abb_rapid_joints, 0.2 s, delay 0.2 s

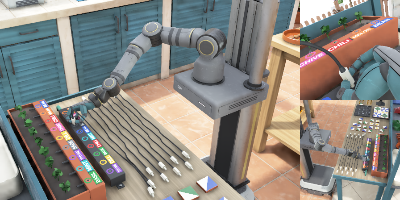R joints 63 88 63 91 -1 -21 -1, 662 -76 47, 62 63 -47, 68 -73 -6, 3, tips 15 26 90, 16 45 92, 6 38 53. Torso joints 575. Base. Camera 955 982 841, -44 -72 -54, -85 52 0
MoveAbsJ [62.6,87.8,62.7,91.0,-1.1,-21.2,-1.3], vmax, fine, tool0;
g_MoveTo 2.8;
Set_thumb [15.1,26.1,90.4];
Set_index [15.9,45.1,92.4];
Set_middle [5.6,37.9,52.8];
Set_torso [575.2];
Set_base [0.0,0.0,0.0];

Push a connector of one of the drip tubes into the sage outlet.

MoveAbsJ [62.9,88.8,62.3,90.8,-1.9,-21.2,-1.4], vmax, fine, tool0;
g_MoveTo 0.0;
Set_thumb [17.3,45.1,80.3];
Set_index [19.9,27.1,78.4];
Set_middle [5.6,37.5,53.5];
